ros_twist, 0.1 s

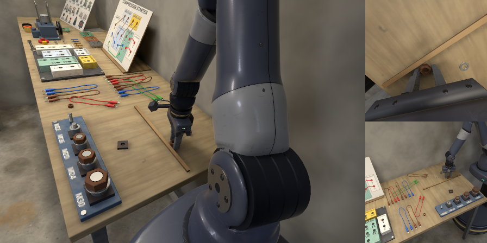R 375 -142 15, 1 -1 -100, 92 -40 1, 33. Base. Camera 14 225 483, 55 -59 -59, -65 -75 15

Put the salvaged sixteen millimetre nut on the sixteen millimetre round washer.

twist: {linear: {x: 0.000, y: 0.000, z: 0.000}, angular: {x: 0.00, y: 0.00, z: 0.00}}
gripper: {position: 0.000}
cmd_vel: {linear: {x: 0.000, y: 0.000}, angular: {z: 0.00}}
